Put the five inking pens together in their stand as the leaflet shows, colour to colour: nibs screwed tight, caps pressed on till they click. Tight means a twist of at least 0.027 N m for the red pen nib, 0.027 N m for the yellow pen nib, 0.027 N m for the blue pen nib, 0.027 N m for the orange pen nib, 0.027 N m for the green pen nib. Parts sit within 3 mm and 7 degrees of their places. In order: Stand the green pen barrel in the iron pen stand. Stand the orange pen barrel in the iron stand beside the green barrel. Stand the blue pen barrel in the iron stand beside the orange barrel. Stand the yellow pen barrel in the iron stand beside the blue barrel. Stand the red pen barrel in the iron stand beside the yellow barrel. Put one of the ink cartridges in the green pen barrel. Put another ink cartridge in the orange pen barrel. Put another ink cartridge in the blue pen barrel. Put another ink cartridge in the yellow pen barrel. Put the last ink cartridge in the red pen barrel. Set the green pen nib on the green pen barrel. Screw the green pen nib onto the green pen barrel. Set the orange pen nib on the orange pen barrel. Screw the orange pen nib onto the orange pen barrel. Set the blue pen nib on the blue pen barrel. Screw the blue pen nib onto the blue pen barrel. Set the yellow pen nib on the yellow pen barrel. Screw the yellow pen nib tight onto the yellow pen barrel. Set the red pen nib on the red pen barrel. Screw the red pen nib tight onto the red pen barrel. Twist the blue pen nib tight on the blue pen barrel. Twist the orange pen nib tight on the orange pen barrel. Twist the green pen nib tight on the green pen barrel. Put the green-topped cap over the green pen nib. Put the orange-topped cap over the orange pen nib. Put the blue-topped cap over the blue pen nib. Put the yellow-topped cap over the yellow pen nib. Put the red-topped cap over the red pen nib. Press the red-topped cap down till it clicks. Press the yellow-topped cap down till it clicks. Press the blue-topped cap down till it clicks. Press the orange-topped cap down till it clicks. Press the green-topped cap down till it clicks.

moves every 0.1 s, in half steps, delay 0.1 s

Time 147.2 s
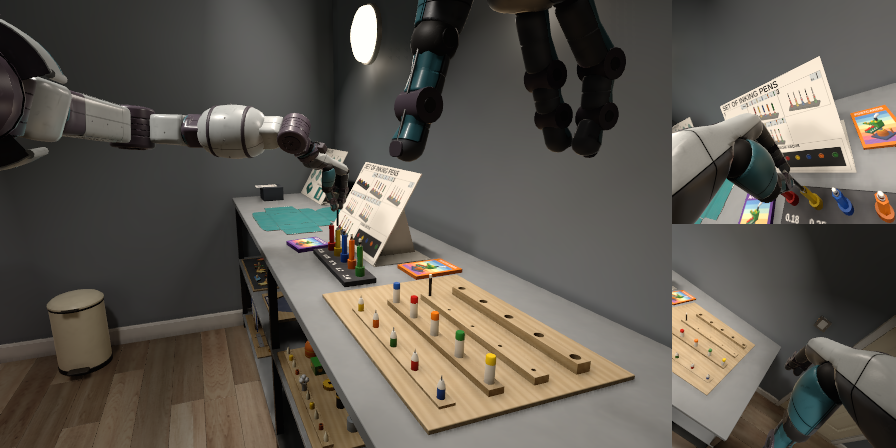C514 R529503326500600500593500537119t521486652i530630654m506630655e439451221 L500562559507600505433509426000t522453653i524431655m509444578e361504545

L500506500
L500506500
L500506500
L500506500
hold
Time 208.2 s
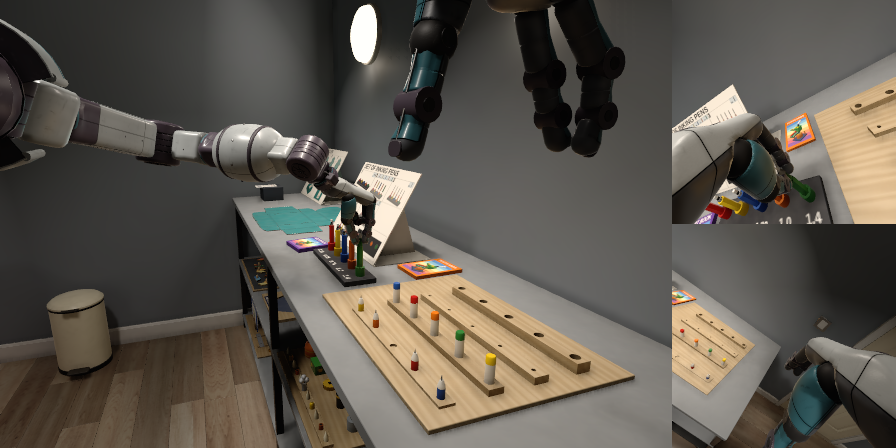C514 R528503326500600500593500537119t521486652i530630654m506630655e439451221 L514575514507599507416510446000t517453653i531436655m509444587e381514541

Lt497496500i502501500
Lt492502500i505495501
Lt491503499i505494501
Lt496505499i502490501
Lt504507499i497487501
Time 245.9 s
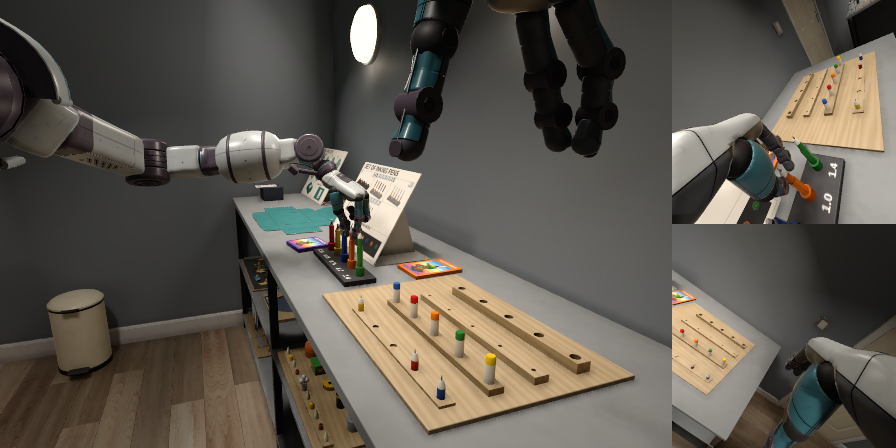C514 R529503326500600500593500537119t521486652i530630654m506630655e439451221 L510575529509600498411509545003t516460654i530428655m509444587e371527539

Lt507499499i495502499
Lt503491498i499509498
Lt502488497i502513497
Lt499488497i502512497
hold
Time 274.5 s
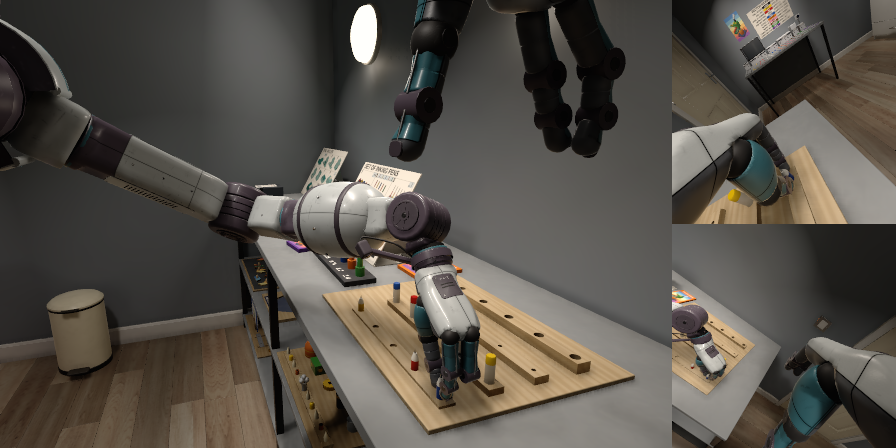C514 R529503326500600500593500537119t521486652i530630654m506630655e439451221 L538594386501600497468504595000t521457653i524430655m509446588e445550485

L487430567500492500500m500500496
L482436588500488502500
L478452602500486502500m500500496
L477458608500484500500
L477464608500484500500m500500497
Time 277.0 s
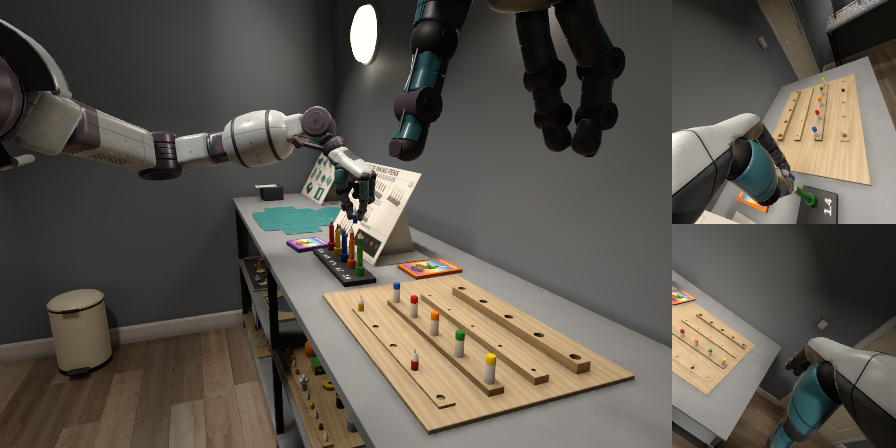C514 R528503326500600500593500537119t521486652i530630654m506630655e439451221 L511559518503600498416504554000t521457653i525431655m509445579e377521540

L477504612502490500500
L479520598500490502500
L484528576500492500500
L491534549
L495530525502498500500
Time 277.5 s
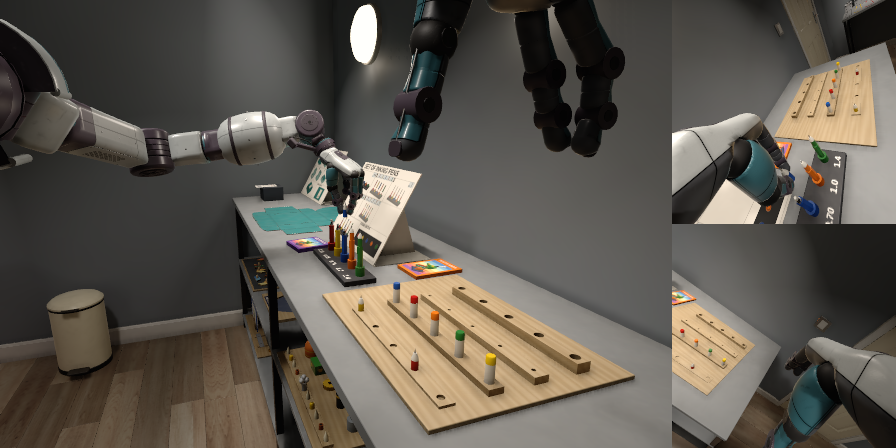C514 R529503327500600500593500537119t521486652i530630654m506630655e439451221 L506562542503600498412504547000t522457653i525431655m509444579e372521541

L499522508502498500500
L500516500
hold
hold
hold
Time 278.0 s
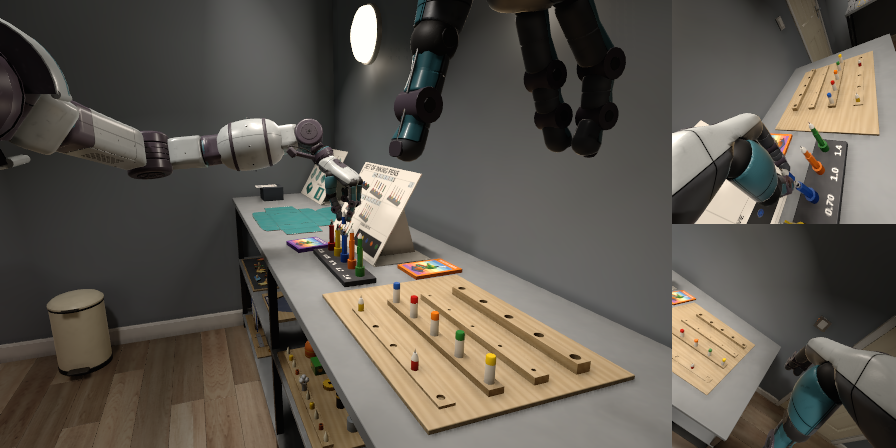C514 R529503326500600500593500537119t521486652i530630654m506630655e439451221 L505567544503600499411504546000t522457653i525431655m509444579e372522540

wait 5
L500502500500500498500
L500506502499500492500
L497508504499500490500
L497510504
L498510502
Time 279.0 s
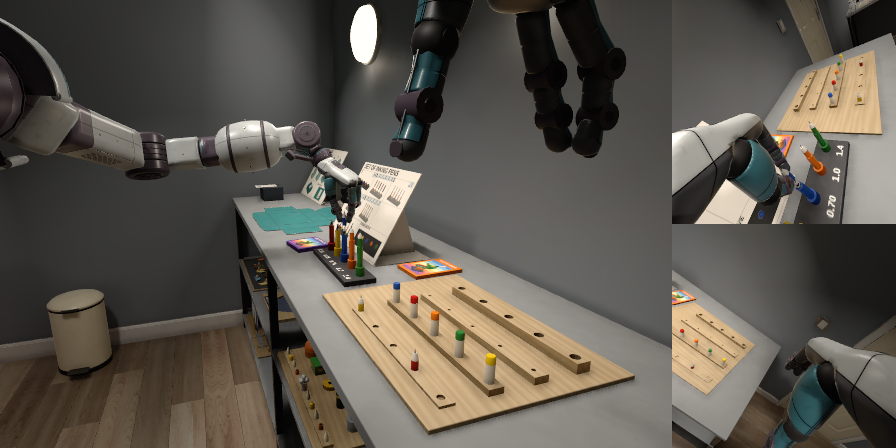C514 R529503326500600500593500537119t521486652i530630654m506630655e439451221 L505568544508600499411508546000t522457653i525431655m509444579e369523540

L500512500
L502512500
L502512500e498498502
L500514500
L498512500
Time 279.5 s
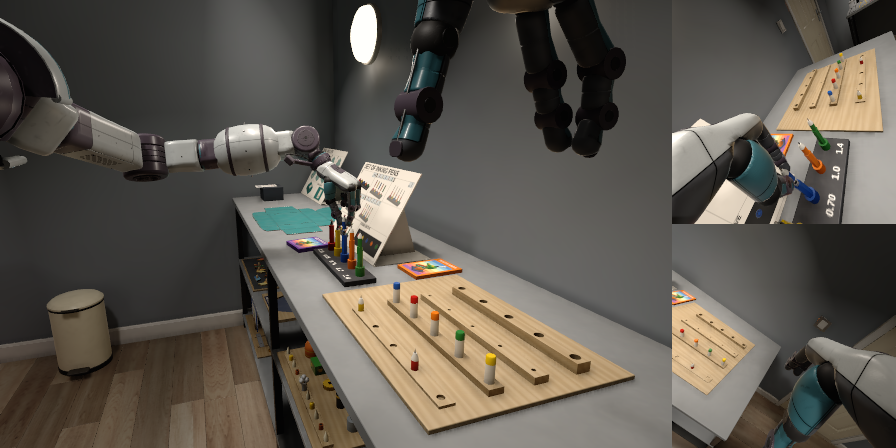C514 R529503326500600500593500537119t521486652i530630654m506630655e439451221 L506571544508600498411508546000t522457653i525431655m509444579e369523541

L500510500
L500510500
L500510500
L500508500
L500506500
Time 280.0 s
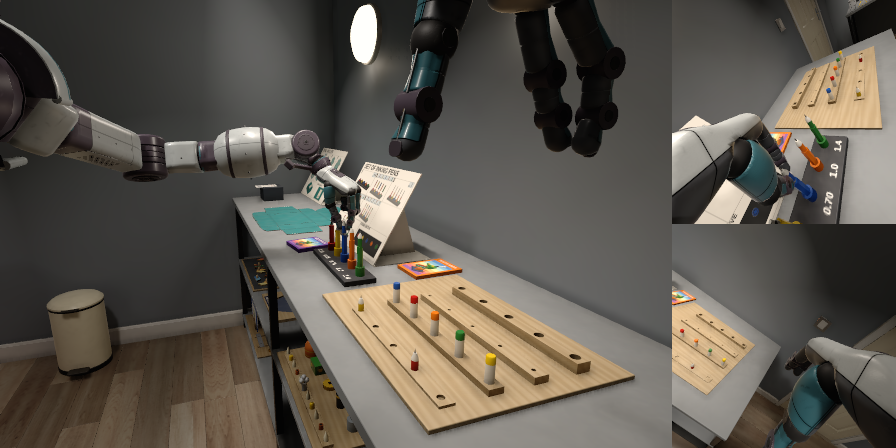C514 R529503326500600500593500537119t521486652i530630654m506630655e439451221 L505573544508600498411508546000t522457653i525431655m509444579e369524540

L500506500
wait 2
Lt501494498i501506498m500500501
Lt500503500i501497500m500500502
Lt499505500i500495500m500500503
Lt500504500m500500504
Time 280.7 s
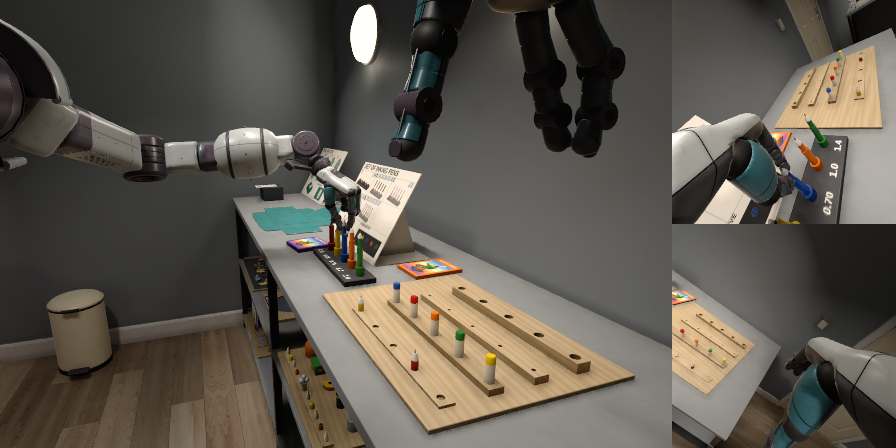C514 R528503326500600500593500537119t521486652i530630654m506630655e439451221 L505574544508600499411508546002t522458653i525429655m509444580e369524540

Li499498500
L500500500t501501500m500500503
Lt501499500i499501500
Lt502496500i500504500
Lt502491499i501509499m500500501
Lt502487497i502513497
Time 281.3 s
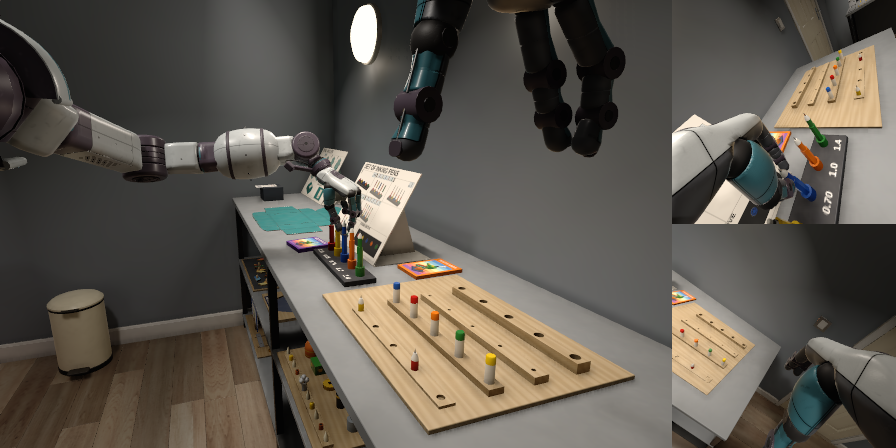C514 R528503326500600500593500537119t521486652i530630654m506630655e439451221 L505574544508600498411508546003t523459653i524428655m509444585e369524540

Lt499489498i502512497m500500501
Lt498489497
Lt498489497i502511496m500500501
Lt498489497i503512496
Lt498488497i504512496
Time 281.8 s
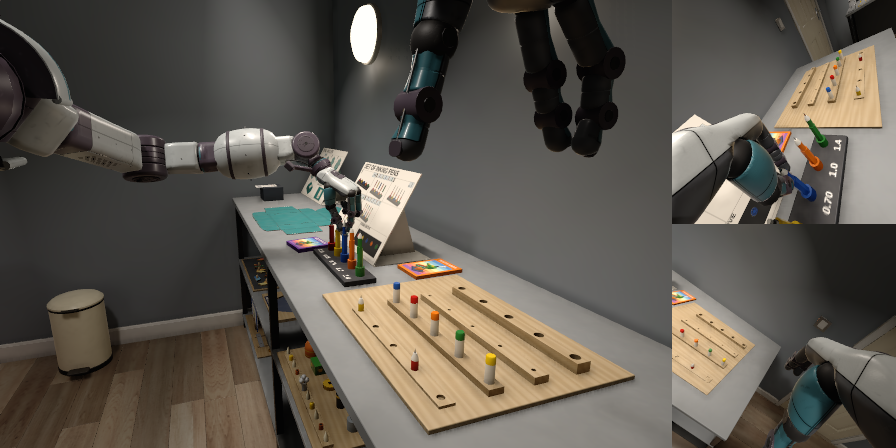C514 R528503326500600500593500537119t521486652i530630654m506630655e439451221 L505574544508600498411508546000t521457653i525430655m509444586e369524540

Lt498487497i504512496
Lt499486498i503513497
Li501514497
Lt503488498m500500501
Lt498498500i502502499
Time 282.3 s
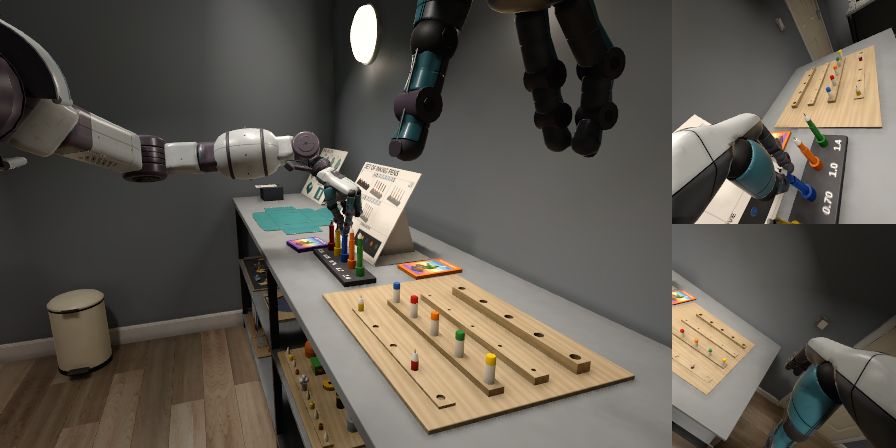C514 R528503326500600500593500537119t521486652i530630654m506630655e439451221 L505574544508600498411508546000t513453653i532434656m509444586e369524540

Lt496500499i505500499
Lt495500499i505498499
Lt499503500i502496500
Lt505507500i496493500
Lt510508500i490493500
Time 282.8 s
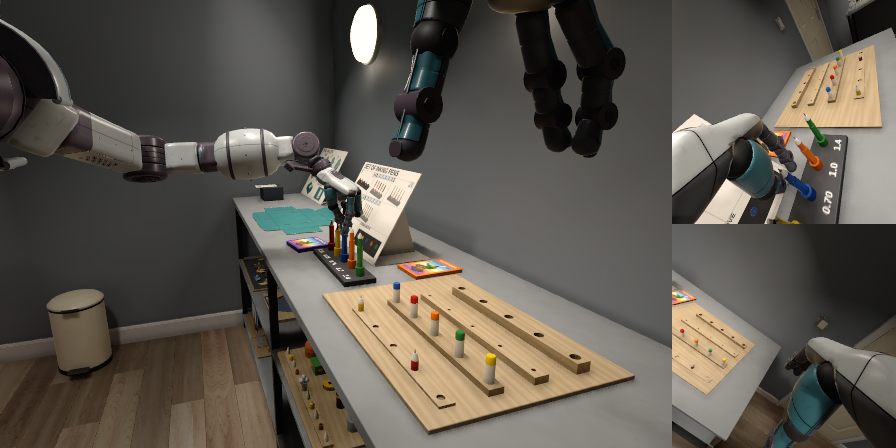C514 R529503327500600500593500537119t521486652i530630654m506630655e439451221 L505574544508600498411508546000t509454653i537432655m509444587e369524540

Lt512506500i488494500
Lt509501500i492499500
Lt505494499i497506499
Lt502489498i500512498
Lt501488498i501512498
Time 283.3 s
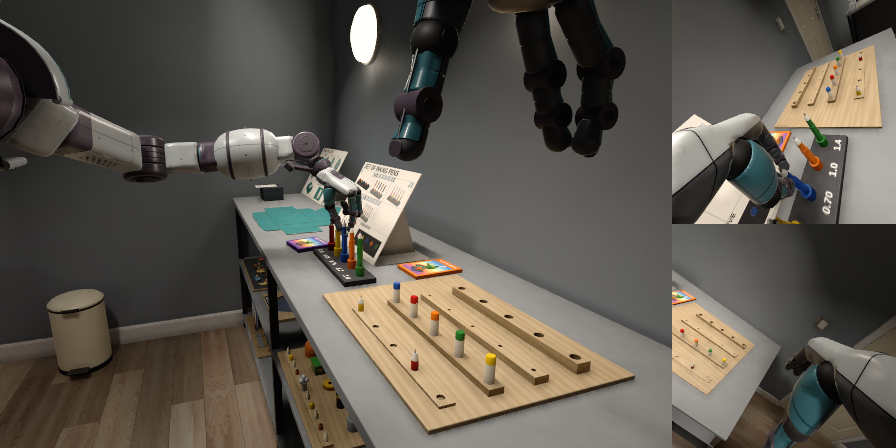C514 R529503327500600500593500537119t521486652i530630654m506630655e439451221 L505574544508600498411508546001t523458652i524429655m509444587e369524540

Lt499489498i502512497
Lt498489497
Li503512496
Lt498488497i504512496
Lt498487497i504512496
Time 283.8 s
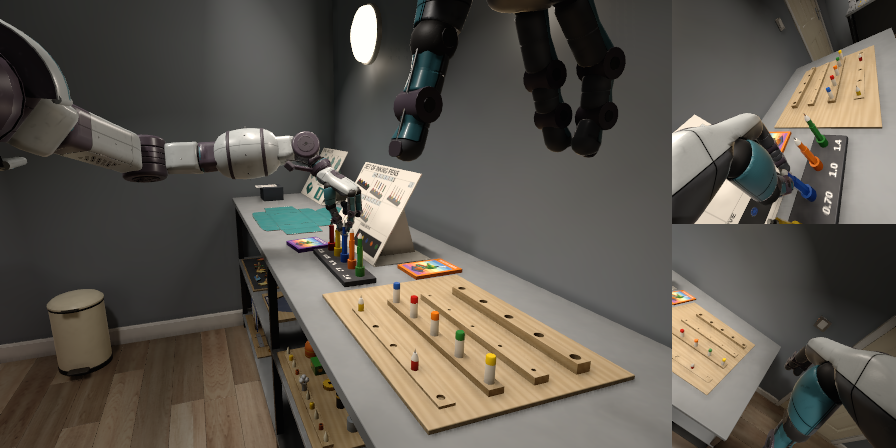C514 R528503326500600500593500537119t521486652i530630654m506630655e439451221 L505574544508600498411508546000t520457653i526431656m509444587e369524540

Lt499486497i504512496
Lt500486497i503513496
hold
Lt502487498i499513497
Lt497500500i503501500
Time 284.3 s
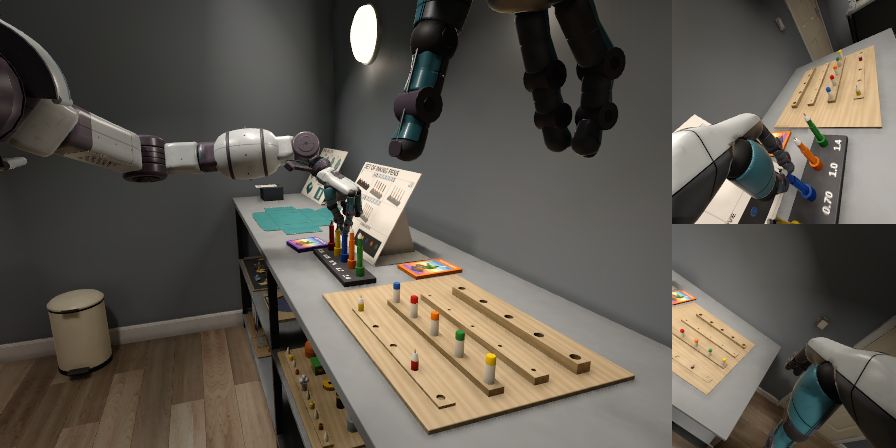C514 R529503326500600500593500537119t521486652i530630654m506630655e439451221 L505574544508600498411508546000t513452652i533435655m509444587e369524540

Lt495502500i505499500
Lt497503500i503497500
Lt502505500i498494500
Lt508508500i492492500
L500500500t512507500i489493500
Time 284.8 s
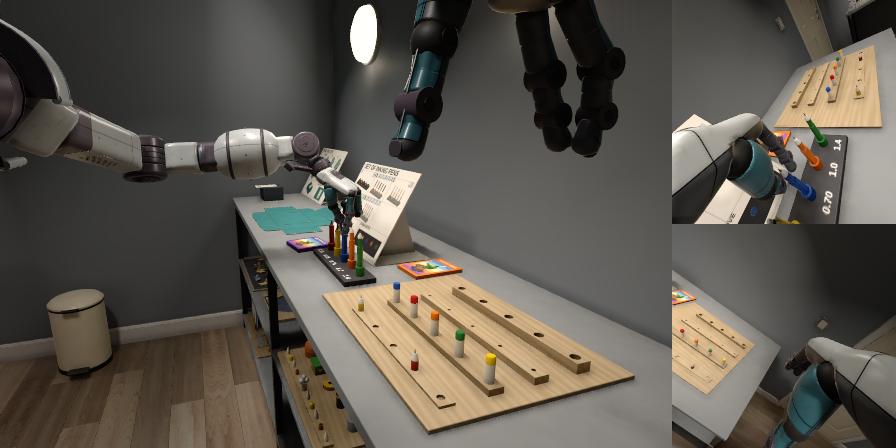C514 R529503327500600500593500537119t521486652i530630654m506630655e439451221 L505574544508600498411508546000t511456653i535431655m509444587e369524540

Lt511504500i491497500
Lt506497499i495504499
Lt503490498i499510498
Lt502487497i502513497
Lt499489498
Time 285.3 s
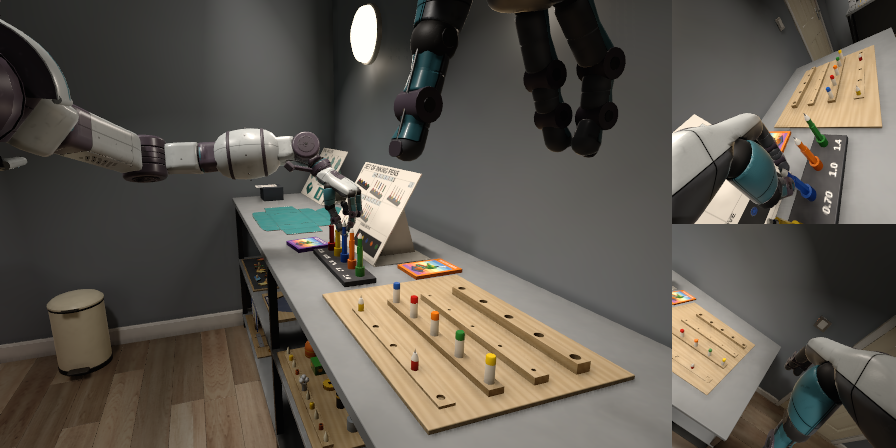C514 R529503326500600500593500537119t521486652i530630654m506630655e439451221 L505574544508600498411508546000t523457652i524430655m509444587e369524540

Li502511497
Lt498489497i502511496
Lt498488497i503512496
Li504512496
Lt499487498i504512497
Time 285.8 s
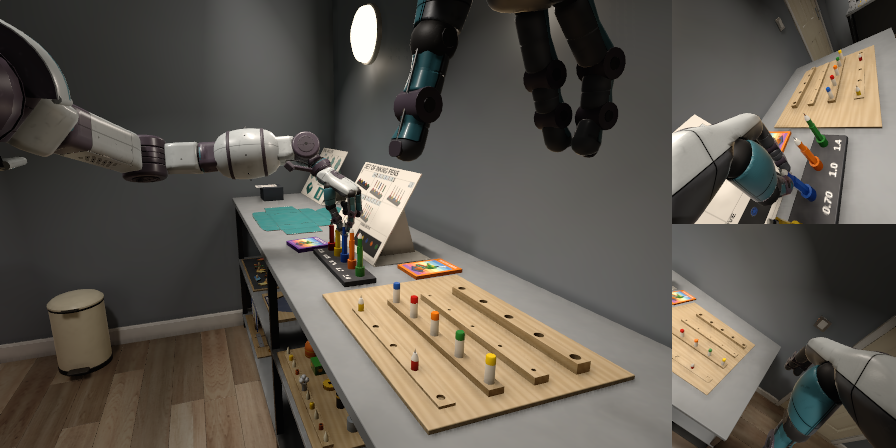C514 R529503326500600500593500537119t521486652i530630654m506630655e439451221 L505574544508600498411508546000t519456653i527431655m509444587e369524540

Lt500486498i503513497
Lt500486498
Li500513496
Lt497498499i502502499
Lt496501500i504499500
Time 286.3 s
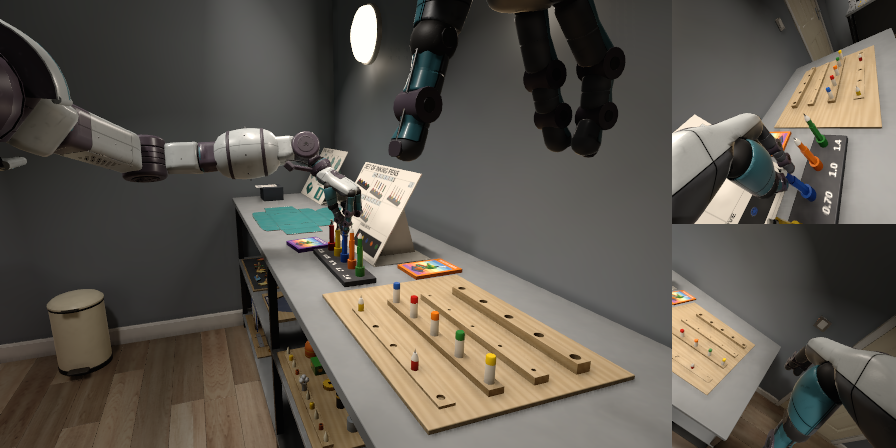C514 R528503326500600500593500537119t521486652i530630654m506630655e439451221 L505574544508600498411508546000t512451653i534435655m509444587e369524540

Lt496502500i504498500
Lt500505500i500496500
Lt506507500i495493500
L500500500t512508500i490492500
Lt512506500i489494500
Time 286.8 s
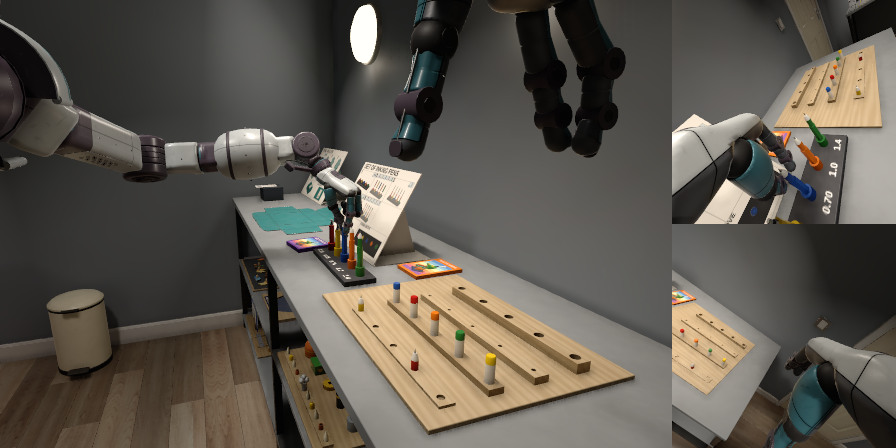C514 R529503326500600500593500537119t521486652i530630654m506630655e439451221 L505574544508600498411508546000t513457653i533430655m509444587e369524540

Lt508500499i493500499
Lt504493498i498508498
Lt502488498i501513498
Lt499488498i502512498
Li502511497
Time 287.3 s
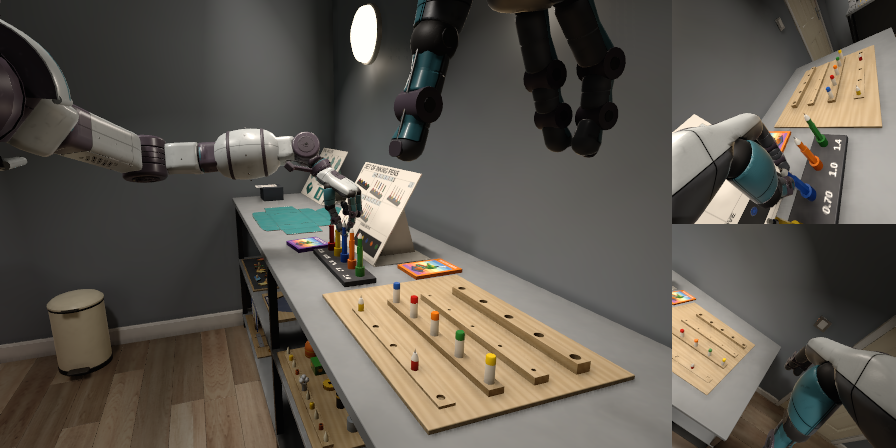C514 R529503326500600500593500537119t521486652i530630654m506630655e439451221 L505574544508600498411508546000t523457653i524430655m509444587e369524540

Lt498489497
Lt499489497i503511496
Lt499488497i504512496
Lt499487497
Lt499486498i503512497
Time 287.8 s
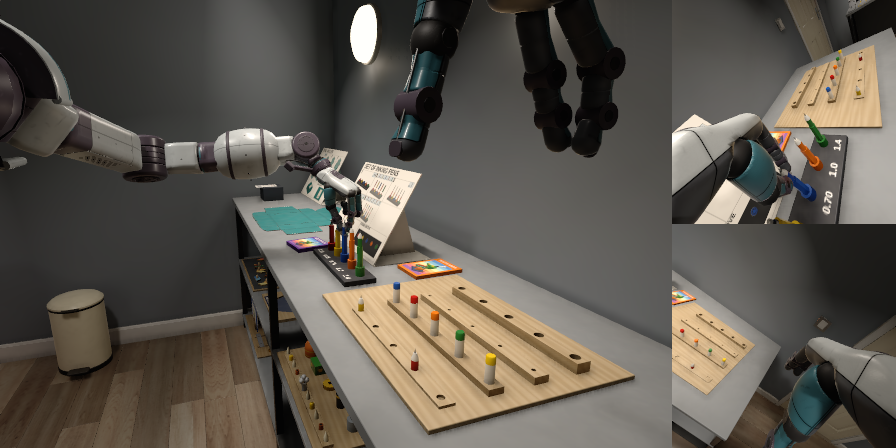C514 R529503326500600500593500537119t521486652i530630654m506630655e439451221 L505574544508600498411508546000t519456653i528431655m509444587e369524540

Li502513497
Lt501486498
Lt497497499i502504499
Lt496500499i503500499
Lt496502500i505499500
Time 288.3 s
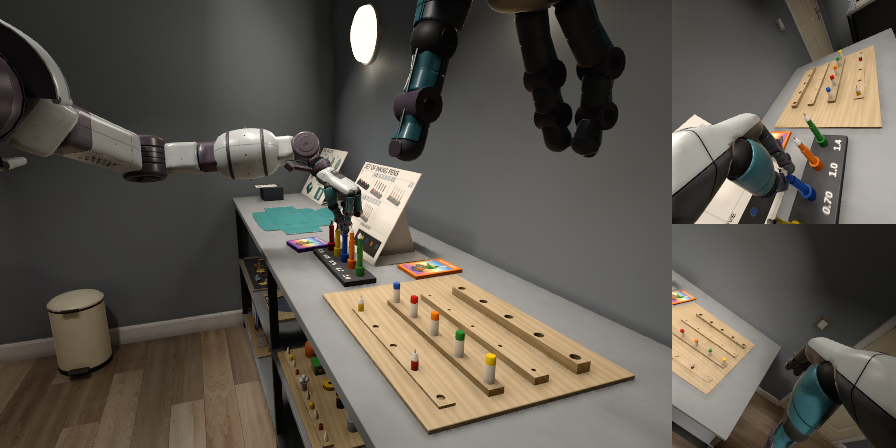C514 R528503326500600500593500537119t521486652i530630654m506630655e439451221 L505574544508600498411508546000t511452653i534435656m509444587e369524540

Lt498503500i502497500
Lt503506500i497494500
Lt509507500i491492500
Lt513507500i489493500
Lt510503500i492498500
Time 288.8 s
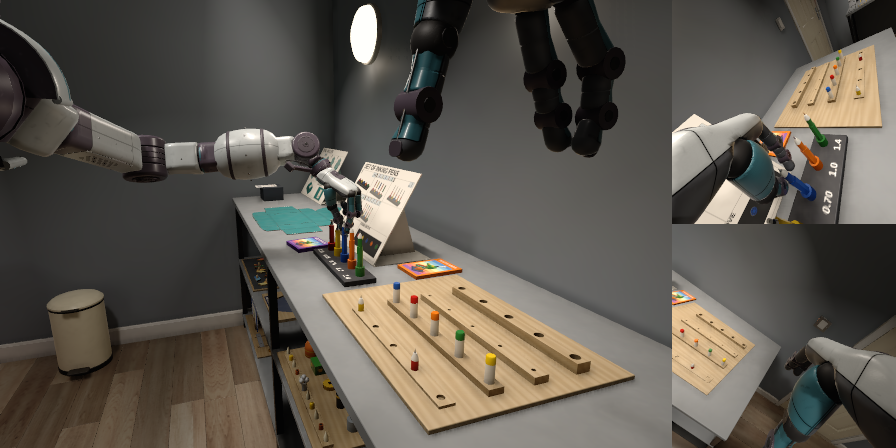C514 R529503326500600500593500537119t521486652i530630654m506630655e439451221 L505574544508600498411508546002t515459653i531428655m509444587e369524540

Lt506496499i496505499
Lt503489498i500511498
Lt501487497i501513497
Lt499489498
Lt498489497i502511496
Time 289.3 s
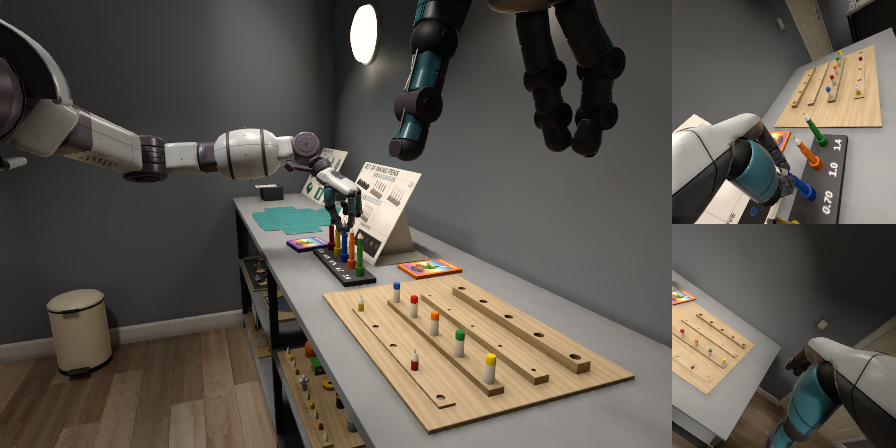C514 R529503326500600500593500537119t521486652i530630654m506630655e439451221 L505574544508600498411508546000t523457653i524430655m509444587e369524540

Lt498489497i503511496
Lt498488497i504512496
Lt498487497i504512497
Li504512497
Lt500487498i503513497
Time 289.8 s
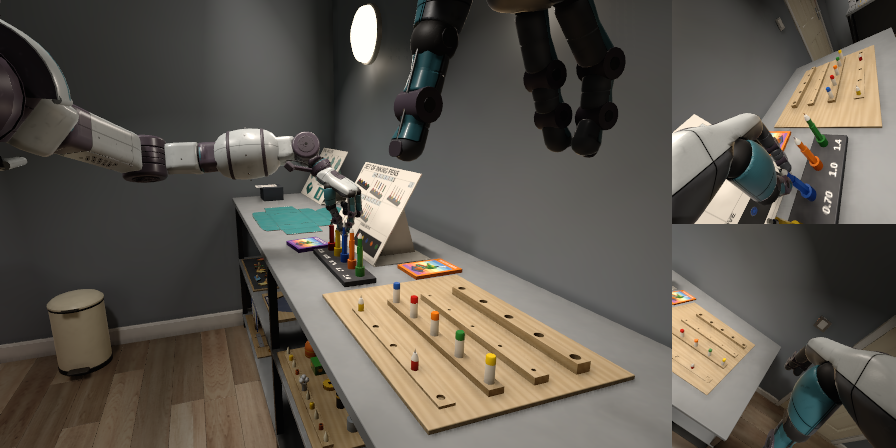C514 R528503326500600500593500537119t521486652i530630654m506630655e439451221 L505574544508600498411508546000t517455653i529431656m509444587e369524540

Lt501487498i501513496
Lt502487498i499513496
Lt497499500i502501500
Lt495501500i504498500
Lt497502500i504497500
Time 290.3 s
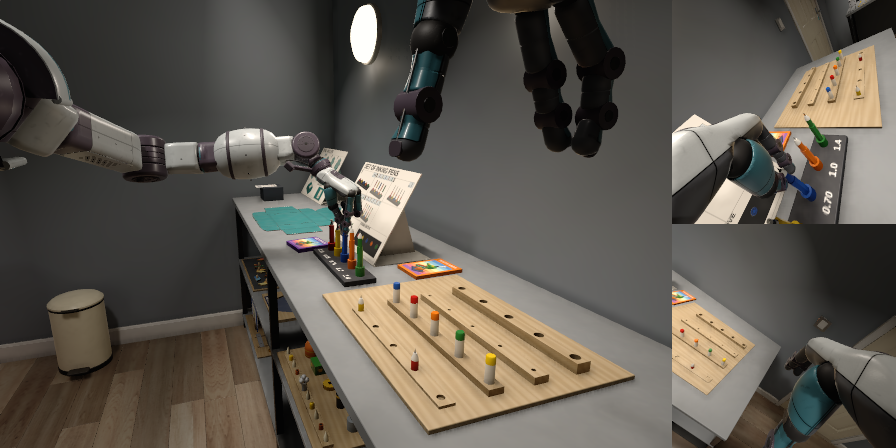C514 R528503326500600500593500537119t521486652i530630654m506630655e439451221 L505574544508600498411508546000t511452653i535436656m509444587e369524540

Lt501505500i499494500
Lt508508500i494492500
L500500500t512508500i489493500
Lt511504500i490496500
Lt507499499i494502499
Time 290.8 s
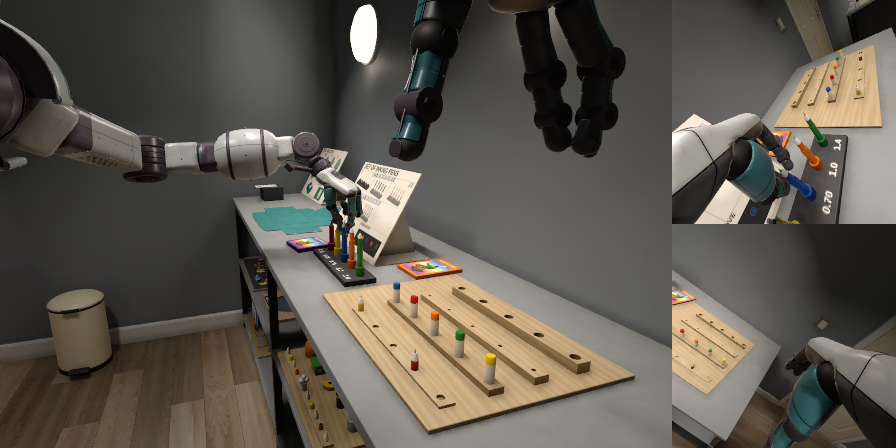C514 R529503326500600500593500537119t521486652i530630654m506630655e439451221 L505574544508600498411508546004t518460653i528427655m509444587e369524540

Lt504492498i499509498
Lt502488497i501513497
Lt499489498i502512498
Lt498489498i502511497
hold
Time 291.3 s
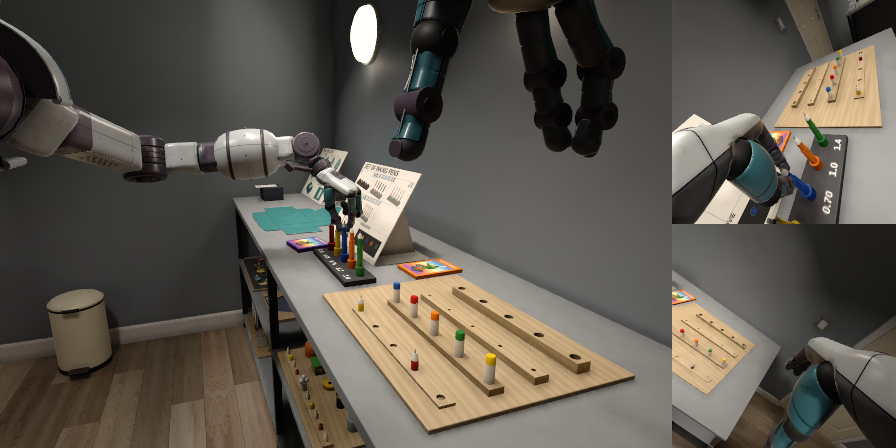C514 R529503326500600500593500537119t521486652i530630654m506630655e439451221 L505574544508600498411508546000t522457653i525431656m509444587e369524540

L500502500t498488497i503511496
Lt499487497i504511496
Lt499487497i504512496
Lt500486497
Lt500486498i501513497
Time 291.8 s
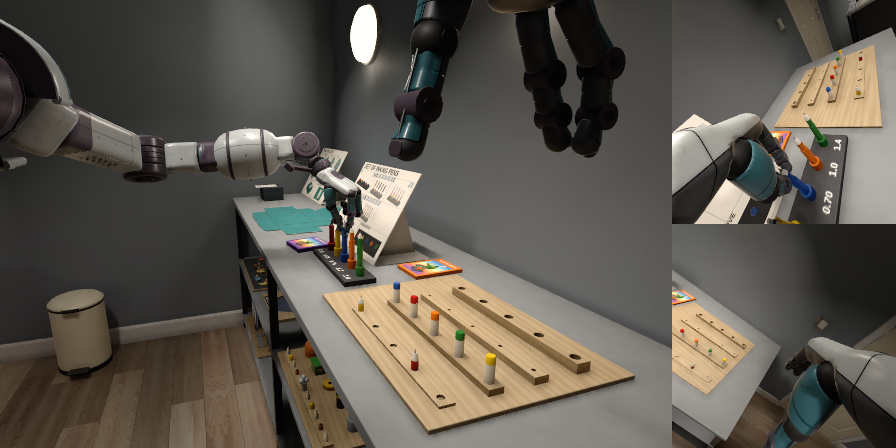C514 R528503326500600500593500537119t521486652i530630654m506630655e439451221 L505574544508600498411508546000t517455653i530432655m509444587e369524540

hold
Lt497497500i503504500
Lt496500499i504500499
Lt496501499i505499499
Lt499504500i502496500
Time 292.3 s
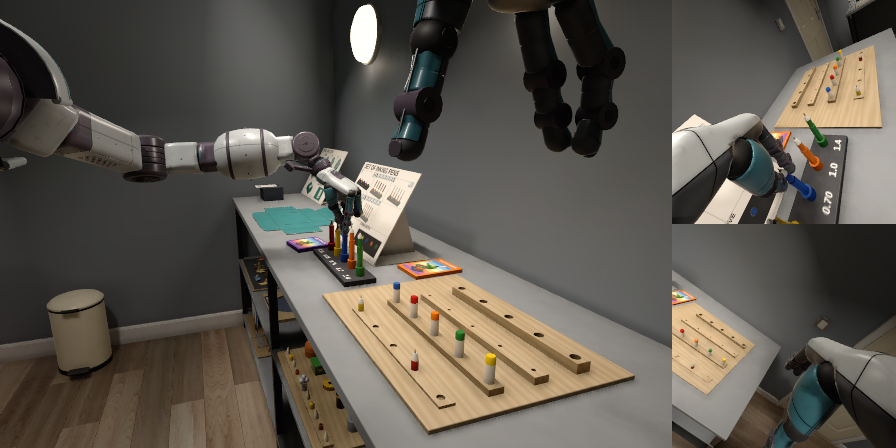C514 R528503326500600500593500537119t521486652i530630654m506630655e439451221 L505574544508600498411508546000t510452653i535435655m509444587e369525540

Lt505507500i496493500
Lt510508500i490492500
Lt512506500i488494500
Lt509501500i493499500
Lt505494499i497506499
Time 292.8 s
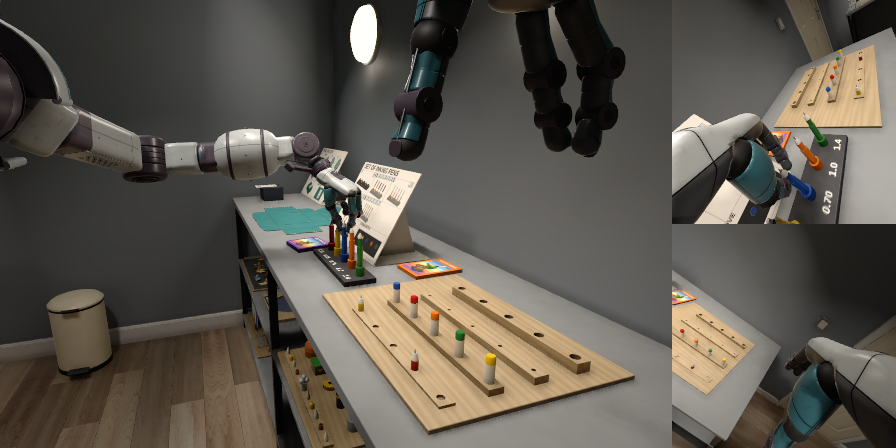C514 R528503326500600500593500537119t521486652i530630654m506630655e439451221 L505575544508600498411508546005t520461653i526426655m509444587e369525540

Lt503489498i501512498
Lt501488497i501513497
Lt499490498i502512497
Lt498489497
Li503511496
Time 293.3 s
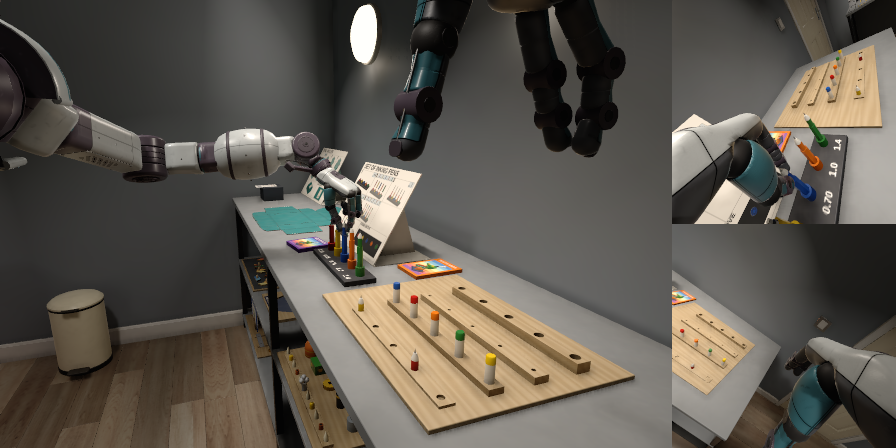C514 R529503326500600500593500537119t521486652i530630654m506630655e439451221 L505574544508600498411508546000t522457653i525431655m509444587e369524540

Lt498488497i504512496
Lt498487497i504512496
Lt499486498i504512497
Lt500486498i502513497
hold
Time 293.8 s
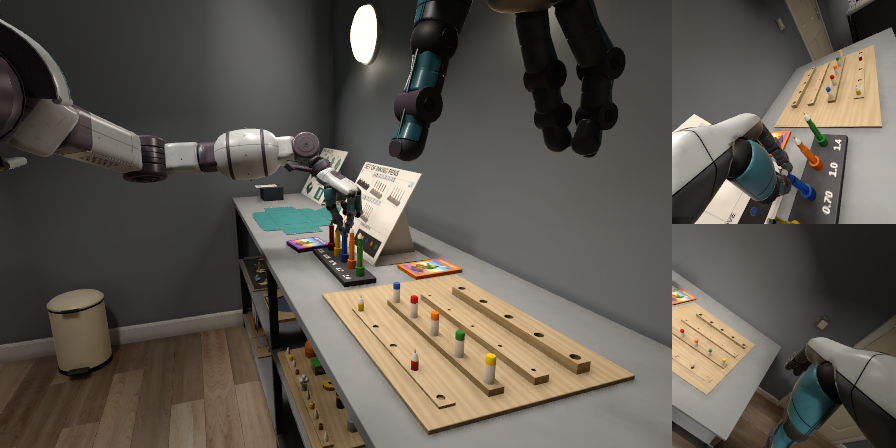C514 R528503326500600500593500537119t521486652i530630654m506630655e439451221 L505574544508600498411508546000t515455653i532432656m509444587e369524540

Lt503488498i499512496
Lt497499500i503500500
Lt495501500i505498500
Lt497503500i503497500
Lt502506500i498494500
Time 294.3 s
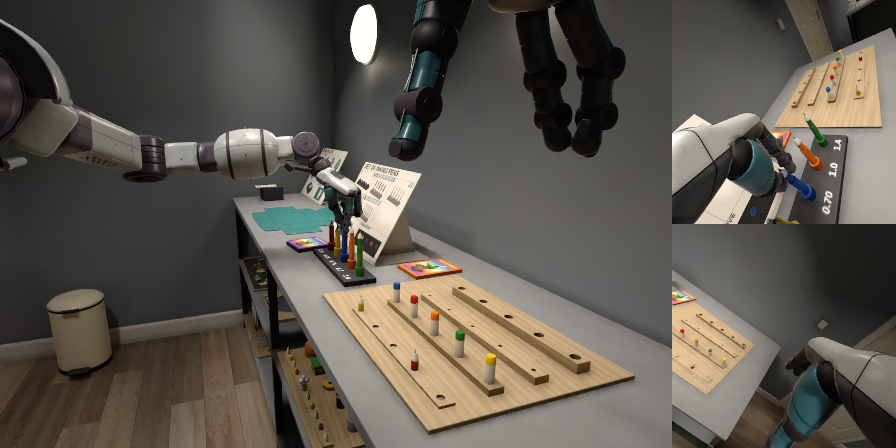C514 R528503326500600500593500537119t521486652i530630654m506630655e439451221 L505575544508600498411508546000t509452653i537435655m509444587e369525540

Lt509508500i493492500
L500500500t512507500i489493500
Lt511504499i491497499
Lt506497499i495504499
Lt503491498i499510498
